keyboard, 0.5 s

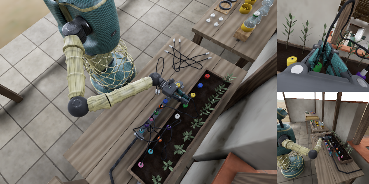R 231 940 361, 77 -2 -64, -64 0 -77, 11. Camera 1100, -5 91 41, 100 5 0

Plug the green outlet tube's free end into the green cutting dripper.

> a1 f20 s1 x11
